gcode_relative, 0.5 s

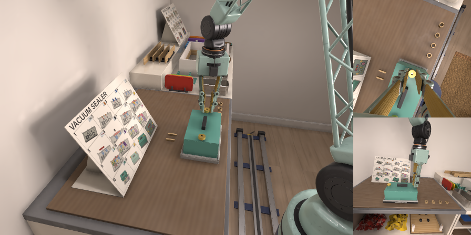R 438 -440 141, 0 0 -100, -97 -24 0, 25. Base. Camera 383 480 674, 17 -82 -55, -98 -22 2

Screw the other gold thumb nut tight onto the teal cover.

G91 G1 X0.0 Y0.0 Z0.0 A-0.1 B0.2 C-44.0 S21.9
